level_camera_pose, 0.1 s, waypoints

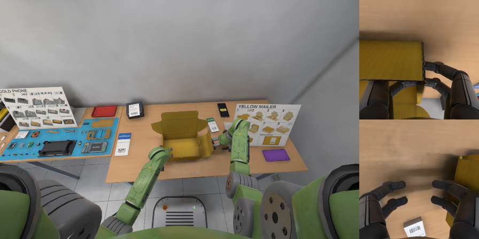R 253 837 362, -26 97 -2, -96 -26 -8, 48, tips 18 -32 131, 18 32 131, -18 32 131, -18 -32 131. L -106 837 323, -3 90 43, -100 0 -7, 5, tips 18 12 129, 18 -9 129, -18 -9 127, -18 12 128. Base. Head 0 55. Camera 866, 0 82 57, 100 0 0
R563709341474597498404474492048t500500500i500500500m500500500r500500500 L474709331497590543400500493005t500500500i500500500m500500500r500500500 B500500500 E500500

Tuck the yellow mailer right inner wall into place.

R549701340471596498405471493048r500500501 L473710330497591542400500493000t500496498i500507496m500507496r500491495 E501500
